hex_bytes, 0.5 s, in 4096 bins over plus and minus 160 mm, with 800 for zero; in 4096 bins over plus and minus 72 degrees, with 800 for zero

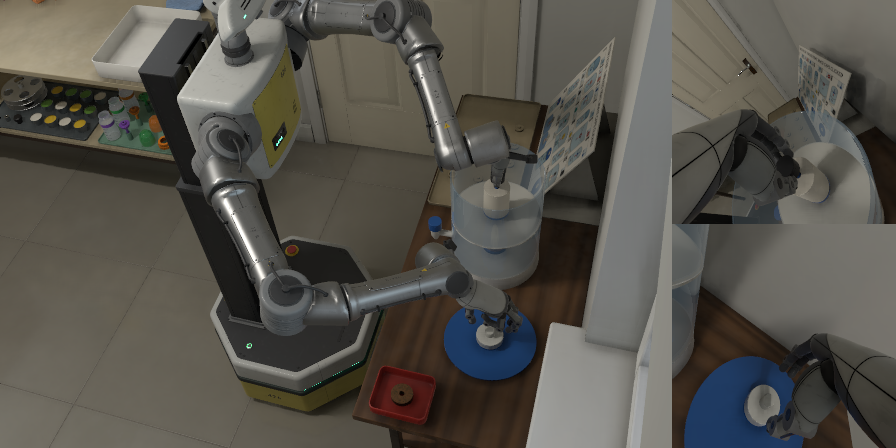R 147 1532 959, 2 100 0, 95 -2 -32, 65, tips 12 10 134, 25 91 135, 7 92 136, -11 44 72. L 189 1322 1207, 0 100 0, -19 0 -98, 24, tips 15 -29 133, 26 -69 136, 7 -70 135, -11 -47 60. Base. Camera 2382, -10 76 64, 99 13 0

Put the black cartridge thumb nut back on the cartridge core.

8008008008008008005E38008008008008008008008008008008008007FC7FF8E6800800800EBA800800800800800800800800800800800800800800800
